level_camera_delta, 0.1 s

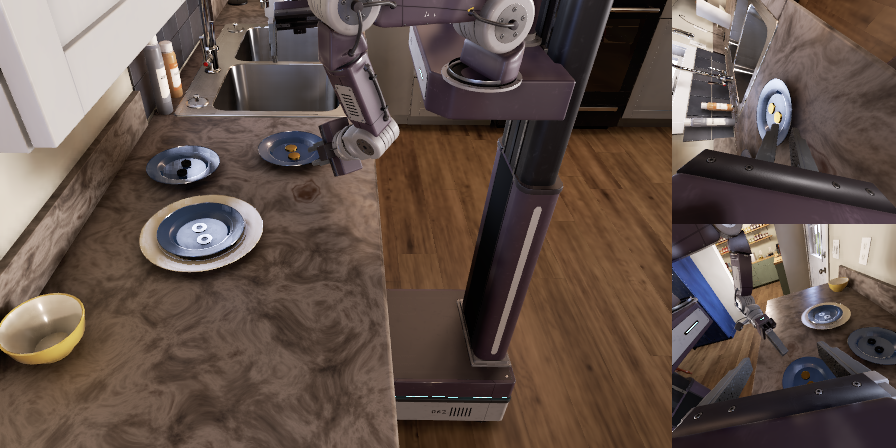R -82 434 1185, 8 47 -88, -100 7 -5, 110. L -43 606 1012, -45 57 69, 31 82 -48, 20. Camera 665, 0 62 78, 100 0 0

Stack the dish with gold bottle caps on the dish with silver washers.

R500500500500500500500 L498506501506500504500
